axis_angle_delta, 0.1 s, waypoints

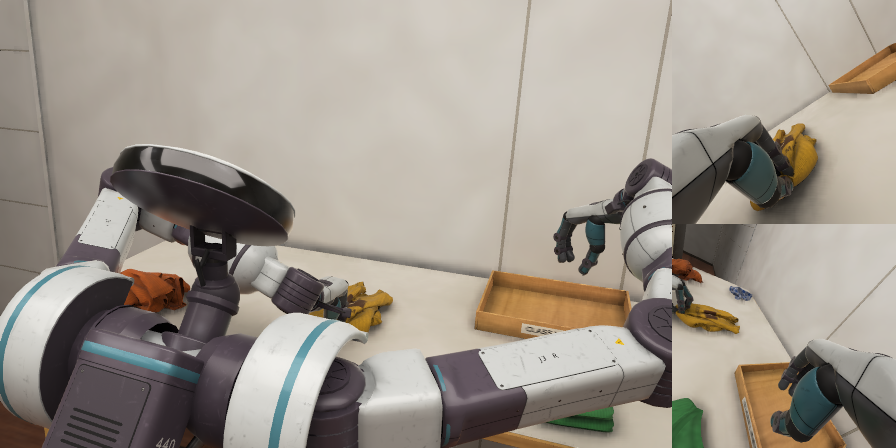R 892 -466 1024, 9 11 -99, 66 73 14, 36, tips 22 30 153, 30 86 155, 6 86 154. L 715 27 844, 42 4 -91, -90 -8 -43, 2, tips 21 -45 152, 30 -65 156, 6 -69 153. Base. Camera -482 -473 1487, 88 37 -30, 40 -92 3

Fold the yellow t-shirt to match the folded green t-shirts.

right position: 0.0 0.0 0.0; gripper: 3.5; thumb: 0.0 -0.1 0.0; index: 0.0 0.0 0.0; middle: 0.0 0.0 0.0
left position: -0.1 0.0 0.4; rotation: -0.03 0.97 -0.24 2.1; gripper: 3.7; thumb: 0.1 1.7 0.1; index: -0.1 -2.4 -0.2; middle: 0.0 -1.7 0.1
base: 0.0 0.0 0.0
